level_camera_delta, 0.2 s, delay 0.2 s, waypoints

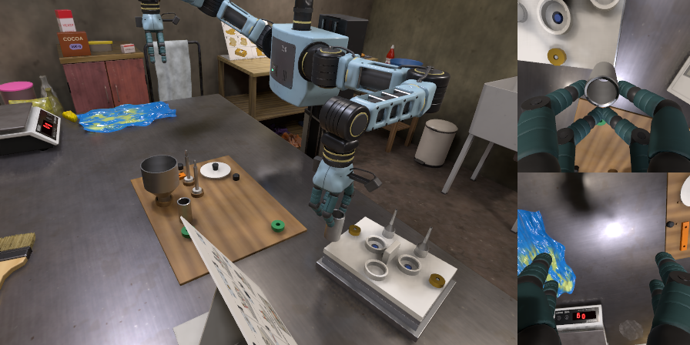R -353 244 1156, 0 100 0, 34 0 -94, 112, tips 19 -66 131, 19 66 131, -19 66 131, -19 -66 131. L 167 428 529, 3 100 1, -66 2 -75, 27, tips 19 20 130, 19 -24 131, -19 -6 131, -19 3 131. Base. Camera 578, 2 53 85, 100 -4 0

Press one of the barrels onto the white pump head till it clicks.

R499500500500500500500 L589490495500462498485t500472487i499547469m500541462r500459461 B500500500
